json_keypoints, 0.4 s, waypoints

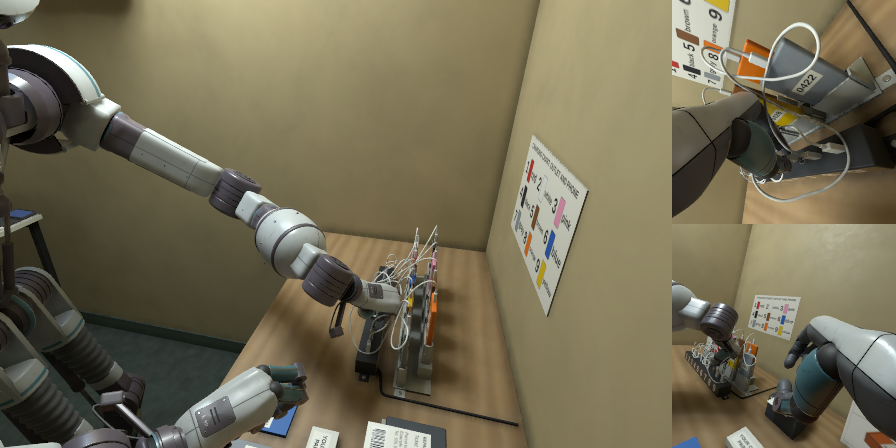R 583 -388 225, 49 52 -70, 76 15 64, 9, tips 24 37 133, 26 79 135, 8 54 93. L 798 -37 89, 7 54 -84, -99 -4 -11, 0, tips 16 -42 154, 25 -64 155, 9 -55 84. Base. Camera 613 -796 718, 9 90 -44, 100 -9 2
{"right": {"points": [524.3, -450.1, 308.8, 572.0, -390.1, 215.3, 594.2, -385.7, 234.1], "thumb": [23.9, 37.1, 133.3], "index": [26.0, 79.5, 134.9], "middle": [8.5, 54.4, 92.9]}, "left": {"points": [788.9, -101.5, 190.2, 787.6, -37.5, 88.2, 807.5, -36.7, 90.4], "thumb": [16.5, -42.3, 154.3], "index": [25.1, -64.2, 154.9], "middle": [9.4, -54.9, 84.2]}, "base": [0.0, 0.0, 0.000]}

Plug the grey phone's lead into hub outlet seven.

{"right": {"points": [524.2, -450.0, 308.8, 572.0, -389.9, 215.5, 593.8, -385.6, 233.8], "thumb": [23.9, 37.5, 133.3], "index": [25.9, 79.4, 134.8], "middle": [8.4, 54.0, 93.4]}, "left": {"points": [788.7, -99.1, 190.3, 787.6, -36.0, 87.7, 807.5, -35.4, 89.8], "thumb": [21.4, -51.7, 152.6], "index": [26.3, -56.4, 153.0], "middle": [8.2, -54.9, 84.3]}, "base": [0.1, 0.0, 0.000]}
